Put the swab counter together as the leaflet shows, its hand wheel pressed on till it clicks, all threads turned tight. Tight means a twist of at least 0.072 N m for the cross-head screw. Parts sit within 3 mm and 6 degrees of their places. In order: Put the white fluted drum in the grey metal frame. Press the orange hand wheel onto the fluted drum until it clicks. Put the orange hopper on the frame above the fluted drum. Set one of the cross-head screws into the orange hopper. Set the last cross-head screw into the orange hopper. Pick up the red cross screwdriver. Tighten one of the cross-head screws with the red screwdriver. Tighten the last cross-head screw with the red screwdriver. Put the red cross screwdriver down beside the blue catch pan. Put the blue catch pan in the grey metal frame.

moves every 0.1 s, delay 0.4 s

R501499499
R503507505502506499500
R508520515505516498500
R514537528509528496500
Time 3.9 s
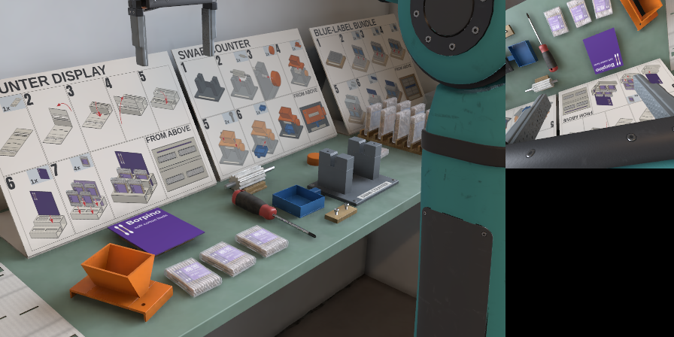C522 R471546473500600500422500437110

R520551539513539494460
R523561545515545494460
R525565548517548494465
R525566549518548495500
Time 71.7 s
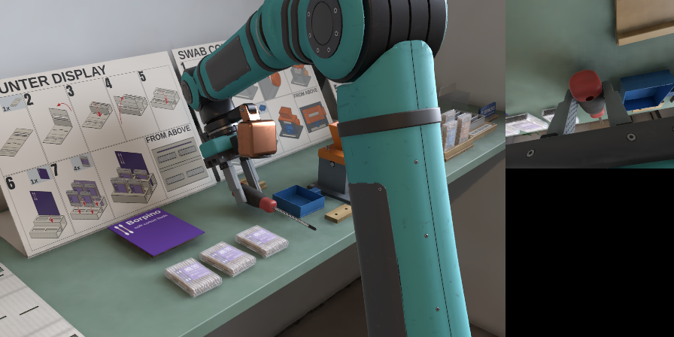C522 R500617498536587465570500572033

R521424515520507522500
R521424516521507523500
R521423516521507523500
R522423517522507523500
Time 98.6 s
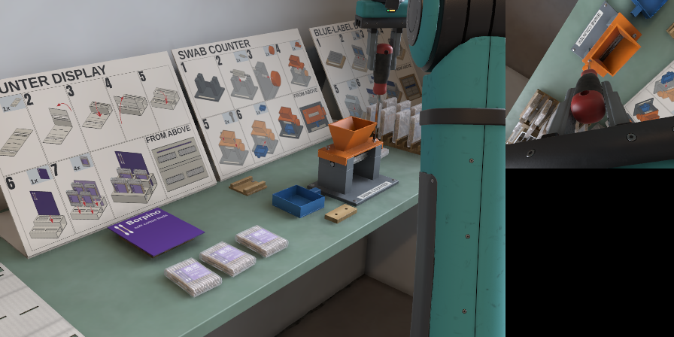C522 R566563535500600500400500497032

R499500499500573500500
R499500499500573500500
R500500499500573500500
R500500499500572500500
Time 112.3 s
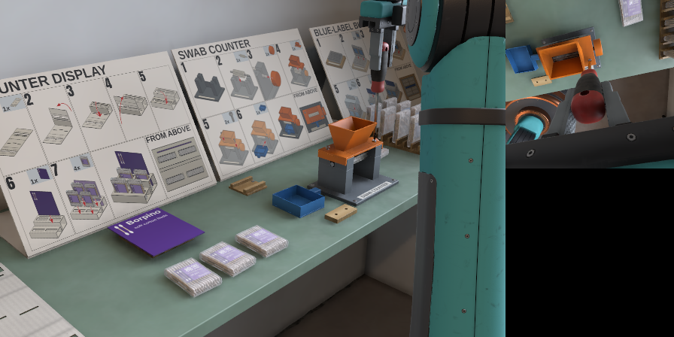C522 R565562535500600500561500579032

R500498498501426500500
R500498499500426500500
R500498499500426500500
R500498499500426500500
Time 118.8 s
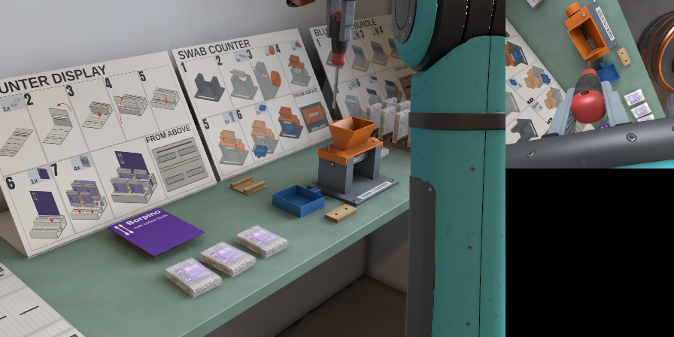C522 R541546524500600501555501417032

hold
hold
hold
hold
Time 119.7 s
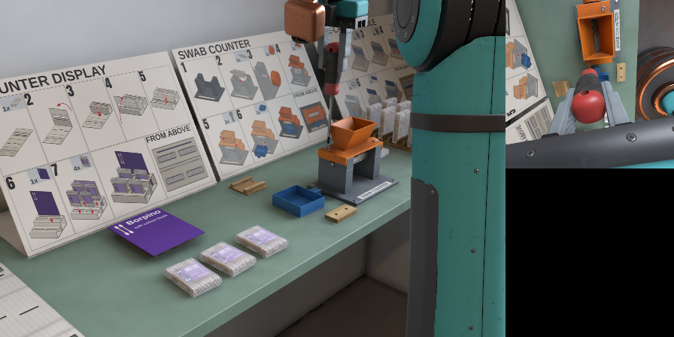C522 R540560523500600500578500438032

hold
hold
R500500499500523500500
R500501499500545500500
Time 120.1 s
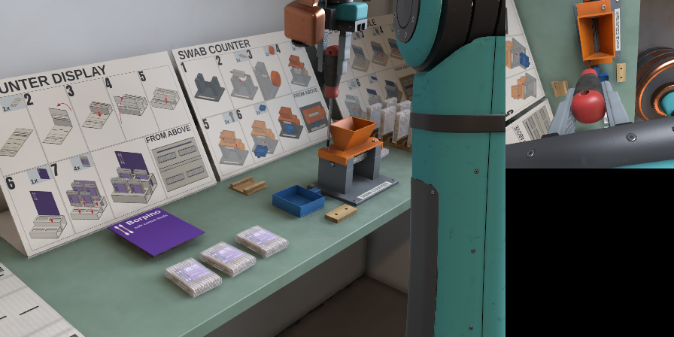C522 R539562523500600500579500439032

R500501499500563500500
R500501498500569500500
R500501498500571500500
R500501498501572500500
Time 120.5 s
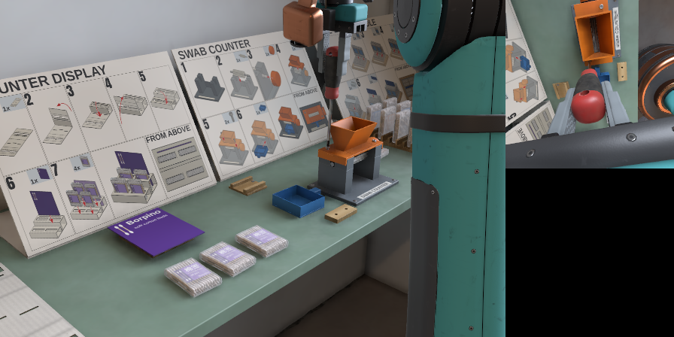C522 R539562523500600500572500430032

R500501498500572500500
R500501498500572500500
R499501499500572500500
R499501499500572500500
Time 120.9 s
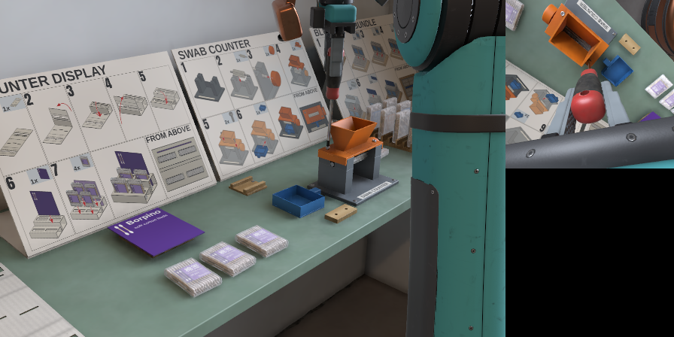C522 R539562523500600500504500400032

R499501499500572500500
R500501498501572500500
R500501498501572500500
R500501498501572500500
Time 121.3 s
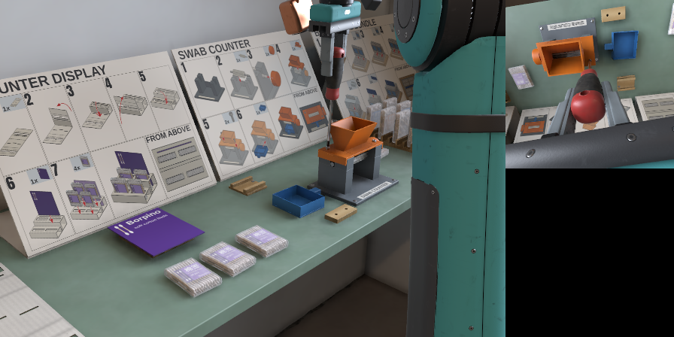C522 R540562523500600500431500428032

R500501499500572500500
R499501499500572500500
R499501499500572500500
R499501499500572500500
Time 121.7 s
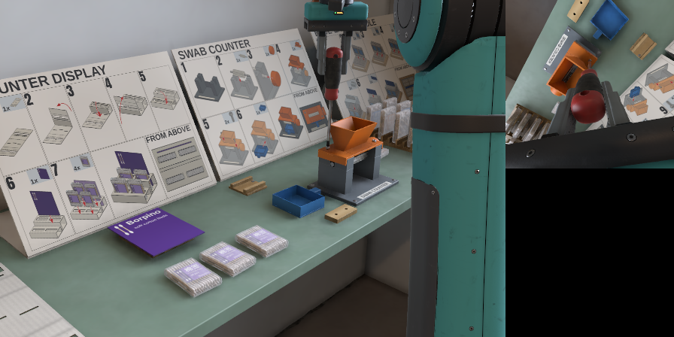C522 R540562523500600500400500500032

R500501499500572500500
R500501499500572500500
R500501499500573500500
R500501499500573500500
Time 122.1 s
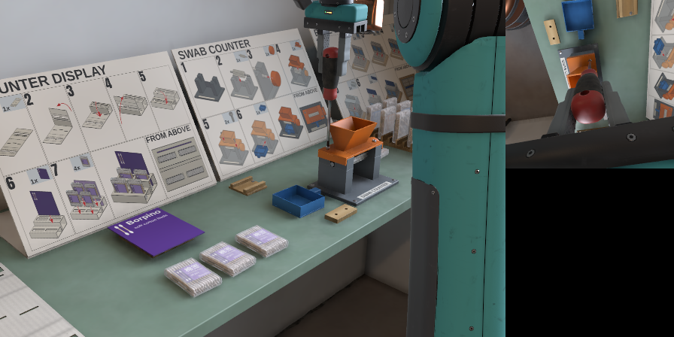C522 R539562523500600500431500572032

R500501499500572500500
R500501499500572500500
R500501499500572500500
R500501499500572500500
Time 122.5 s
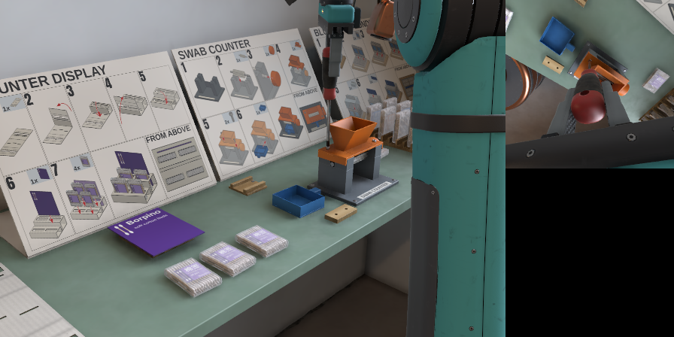C522 R539562523500600500505500600032

R500499499500558500500
R500496499500536500500
R500495499500503500500
R500495498500470500500
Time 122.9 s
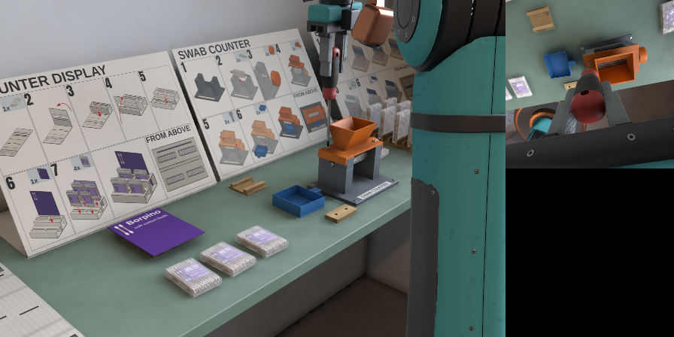C522 R539562523500600500575500566032

R500496498501446500500
R500498498500434500500
R500498498500430500500
R499498499500428500500
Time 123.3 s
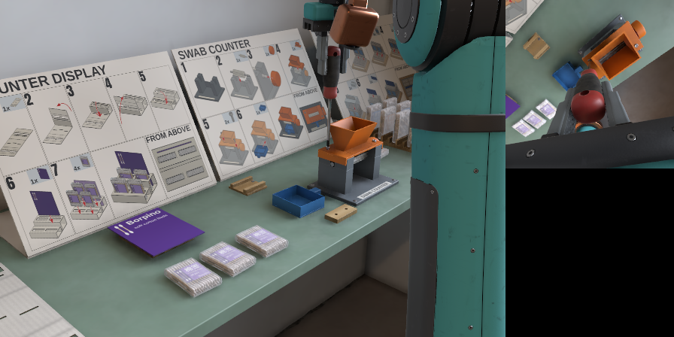C522 R539562523500600500593500537032

R499498499500428500500
R499498499501428500500
R500499498501428500500
R500498498501428500500
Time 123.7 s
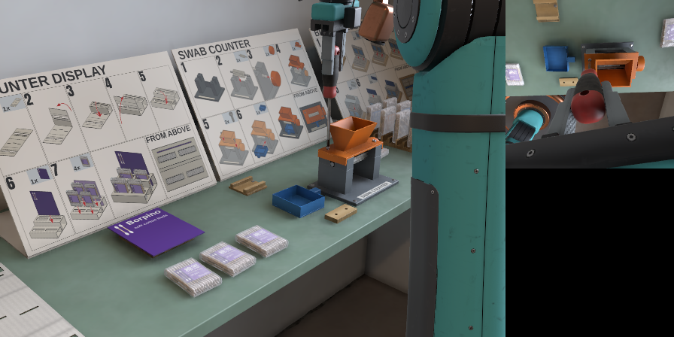C522 R540562523500600500546500589032

R500498498500428500500
R500498498500428500500
R500499499500428500500
R500498498500428500500
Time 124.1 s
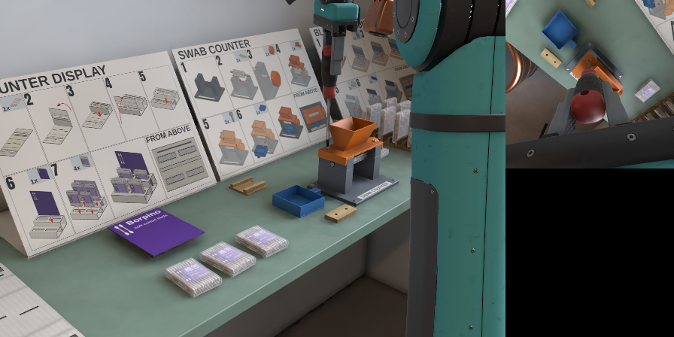C522 R539562523500600500467500594032

R500498498500428500500
R500498498500428500500
R500498499500428501500
R500498499500428501500
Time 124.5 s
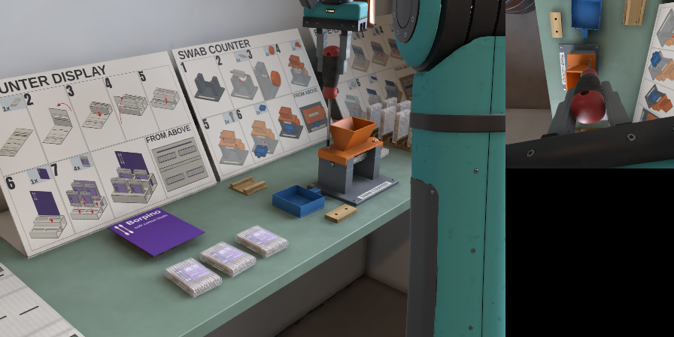C522 R539562523500600500409500541032

R500498499500428501500
R500499498500428500500
R500499498500428500500
R500499498500428500500
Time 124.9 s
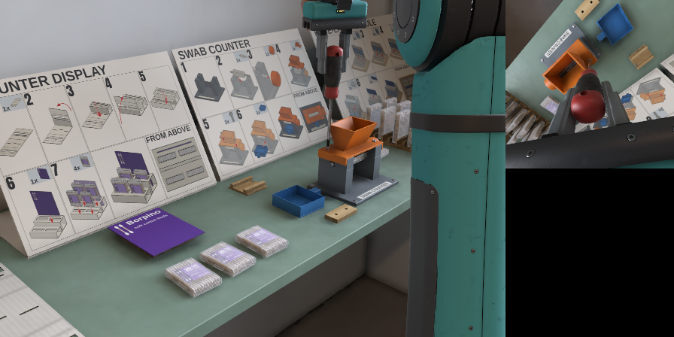C522 R539562523500600500408500462032

R500498499500428500500
R500498499500428500500
R500499499500438500500
R500502499500459500500
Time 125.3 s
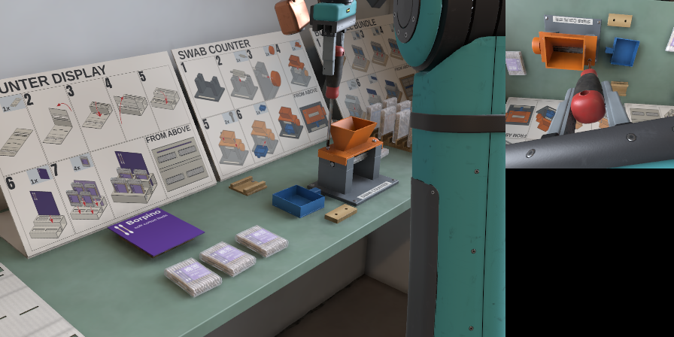C522 R539562523500600500464500407032

R500503499
hold
hold
hold
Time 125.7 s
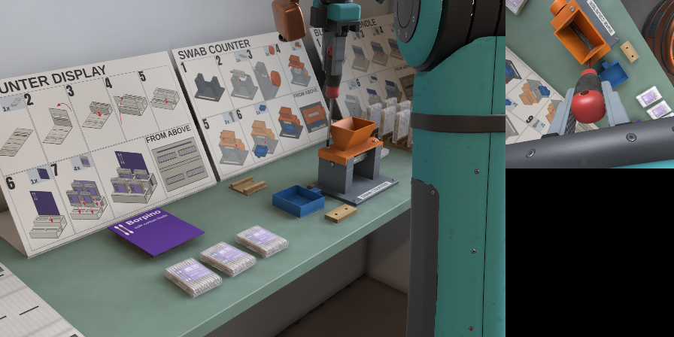C522 R539562523500600500539500408032

hold
R500501499500523500500
R500501499500546500500
R500501498500564500500
R500500498500570500500
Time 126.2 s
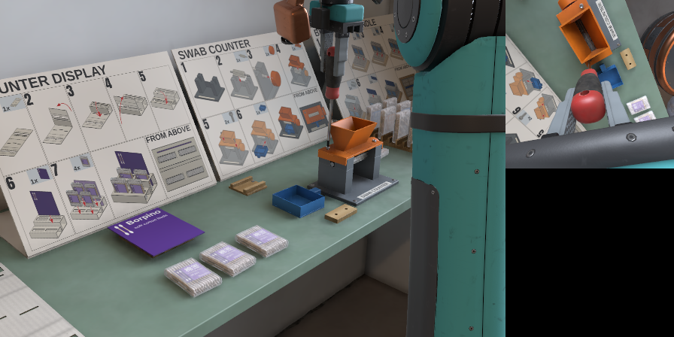C522 R540562523500600500548500413032

R500500498500572500500
R499500498500573500500
R499500498500573500500
R499500498500573500500
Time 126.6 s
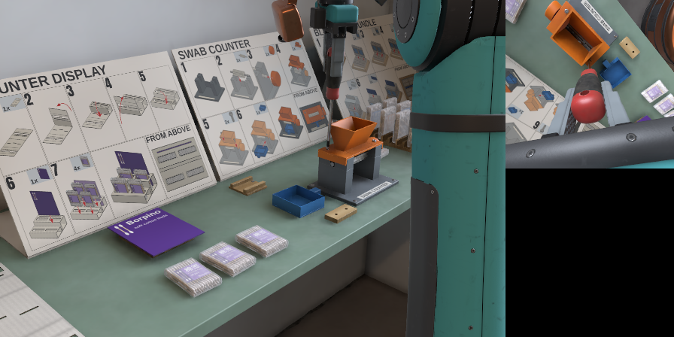C522 R540562523500600500513500401032

R499500498500573500500
R500500499500573500500
R499500499500573500500
R499500499500573500500
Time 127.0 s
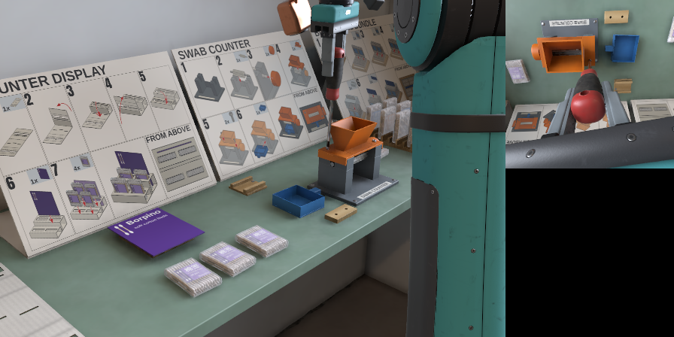C522 R540562523500600500437500422032

R499500499500573500500
R499500498500573500500
R500500499500574500500
R500500499500574500500
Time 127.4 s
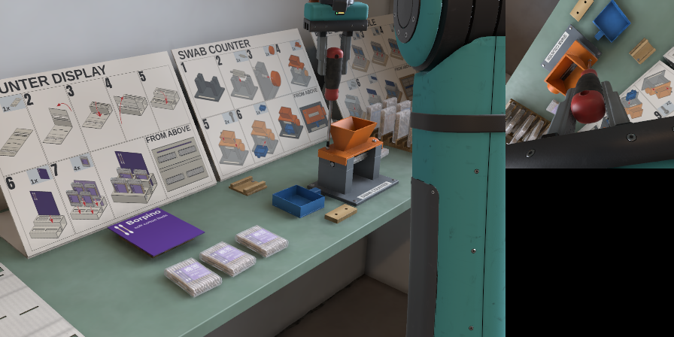C522 R540562523500600500400500492032

R500500499500573500500
R499500499500573500500
R499500498500573500500
R499500499500573500500
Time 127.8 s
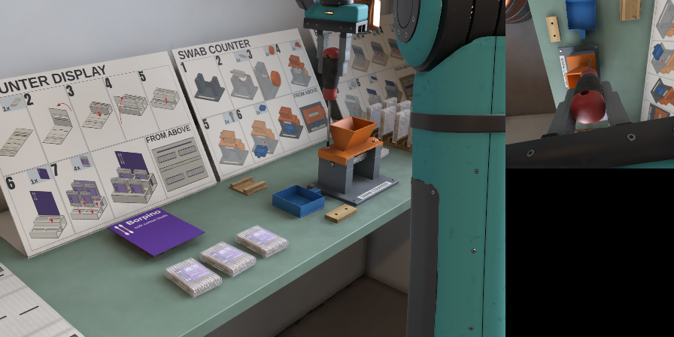C522 R539562523500600500419500559032

R500500499500573500500
R500500499500573500500
R500500499500573500500
R500500499500572500500
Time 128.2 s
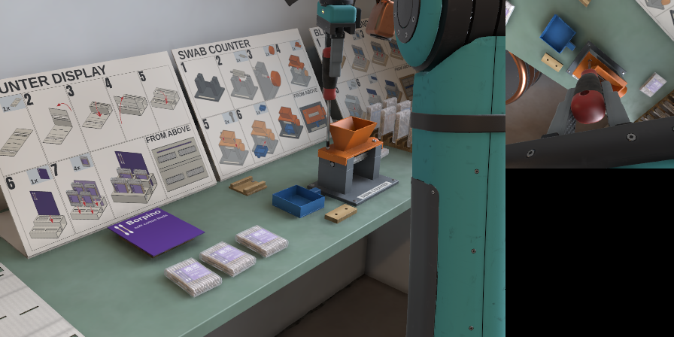C522 R539562523500600500498500600032

R500498499500555500500
R500496499
R500495498500496500500
R500495498500465500500
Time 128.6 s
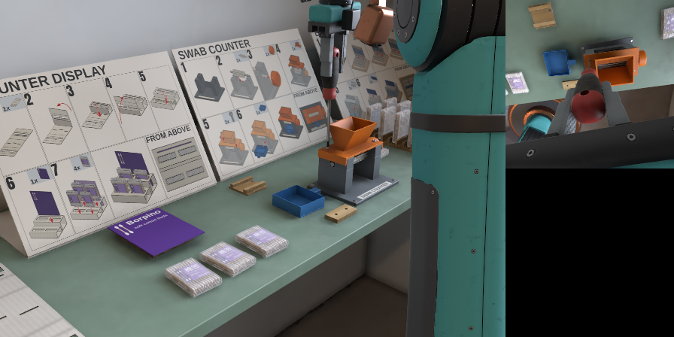C522 R539563523500600500571500571032

R500496498500442500500
R500498499500432500500
R500498499501429500500
R499498498501428500500
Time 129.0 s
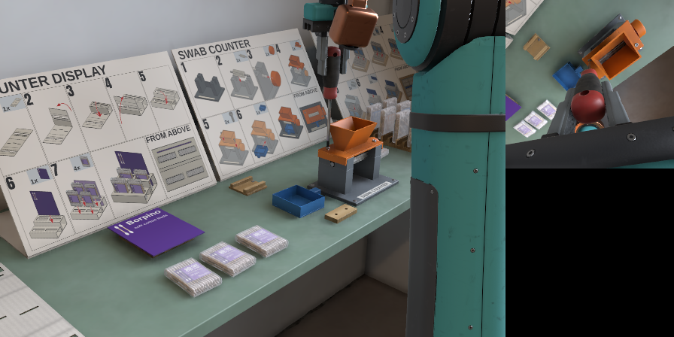C522 R539562523500600500594500534032

R499498498501428500500
R499498498500428500500
R500498499500428500500
R500498499500428500500
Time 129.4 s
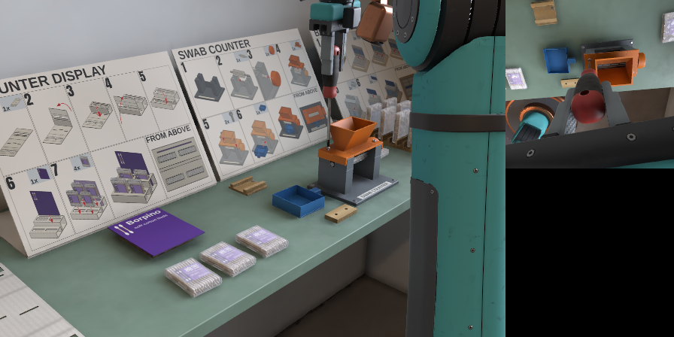C522 R540562523500600499551500586032

R500498498501428500500
R500498498501428500500
R500498498500428500500
R500499498500428500500
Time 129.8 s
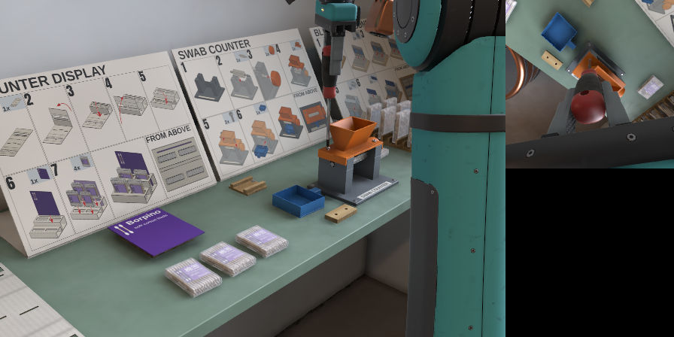C522 R539562523500600500473500596032

R500499499500428500500
R500499498500428500500
R500498498500428500500
R500498498500428501500
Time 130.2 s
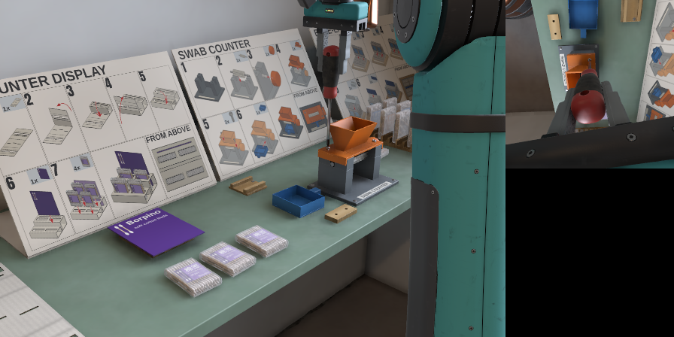C522 R539562523500600500411500546032

R500498499500428501500
R500498499500428501500
R500498499500428500500
R500498499500428500500
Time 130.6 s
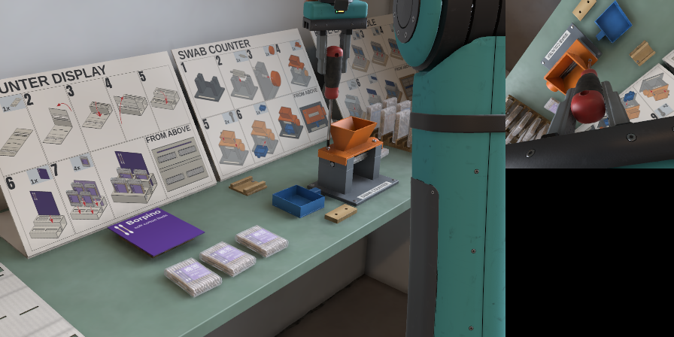C522 R539562523501600500405501467032

R500498499500428500500
R500498499500428500500
R500500498500442500500
R500503498500464500500
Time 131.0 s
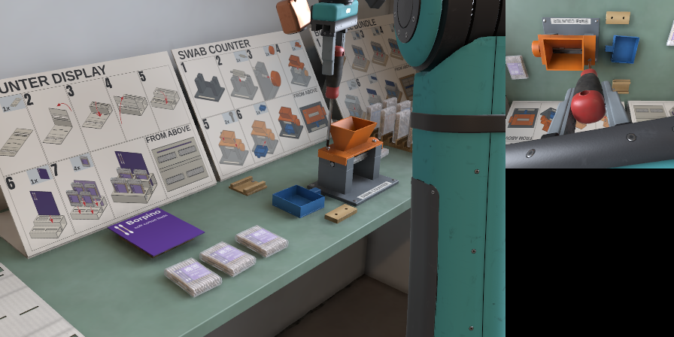C522 R539562523500600500450500414032

hold
R500502499
hold
hold
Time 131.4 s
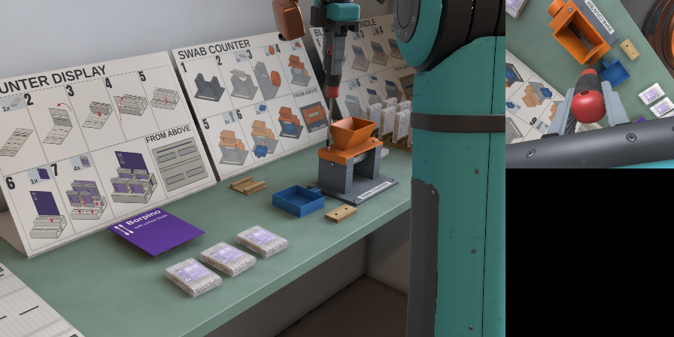C522 R539562523500600500535500406032

R499500499500504500500
R499500499500522500500
R499500499500544500500
R500500498500562500500
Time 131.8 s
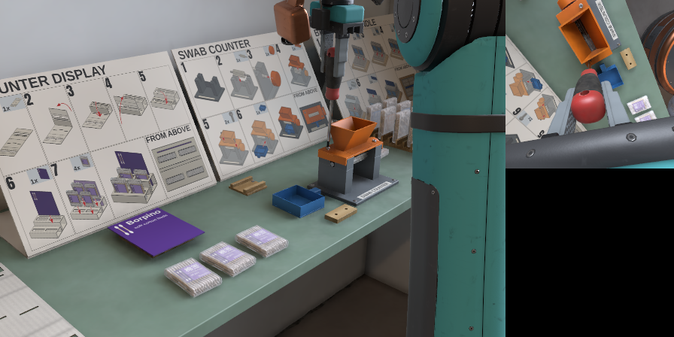C522 R540563523500600500548500412032

R500501498500570500500
R500501498500572500500
R500500498500573500500
R500500498500573500500
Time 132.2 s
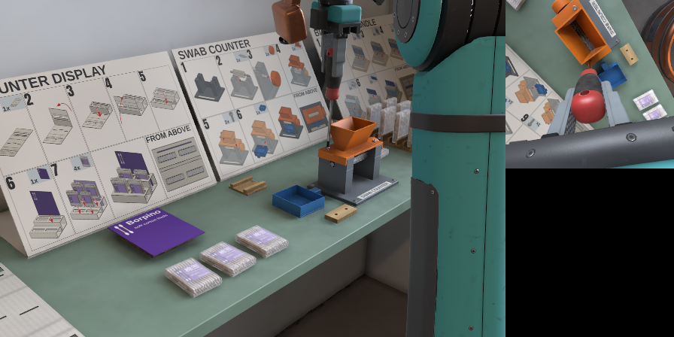C522 R539563523500600500530500405032

R499501498500573500500
R499501498500573500500
R499501499500573500500
R499501499500573500500
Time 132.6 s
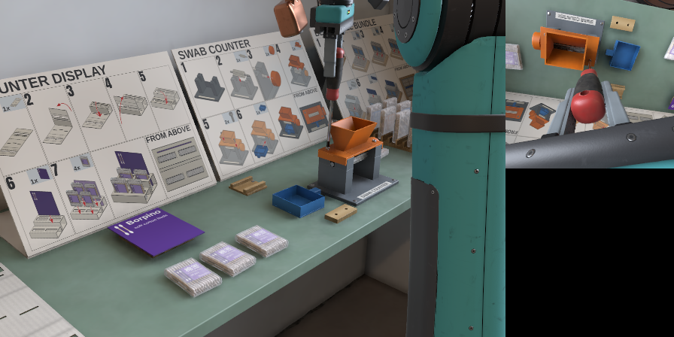C522 R539563523500600500464500407032

R500501499500573500500
R500501499500574500500
R500501499500574500500
R499501499500573500500
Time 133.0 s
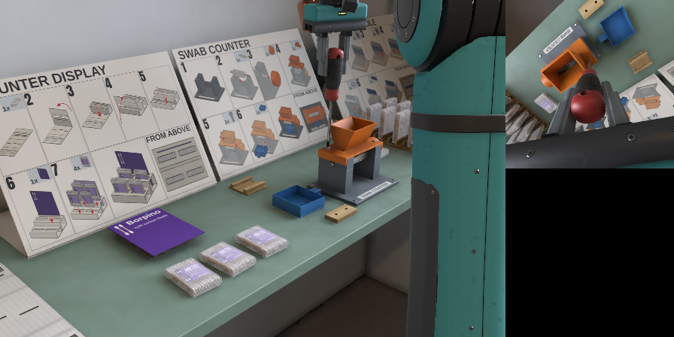C522 R539563523500600500404500472032

R499501499500573500500
R499501498500573500500
R500501499500573500500
R500501499500573500500
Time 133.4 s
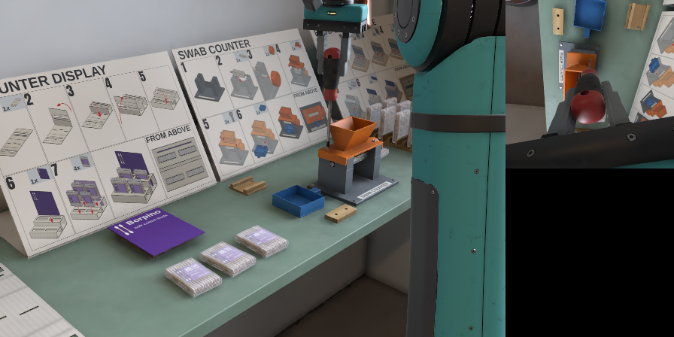C522 R540563523500600500409500542032

R500501499500573500500
R500501499500574500500
R500500499500574500500
R500501499500573500500
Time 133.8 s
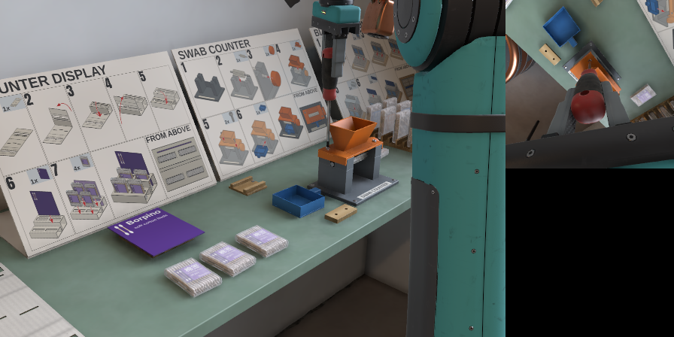C522 R539563523500600500477500597032

R500500499500572500500
R500498498500555500500
R500496498
R500495498500496500500
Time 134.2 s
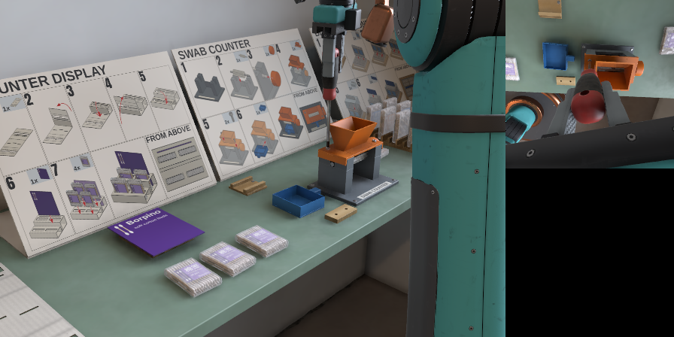C522 R539563523500600500556500583032

R500495498500464500500
R500496498500442500500
R499498499500432500500
R499498499500429500500
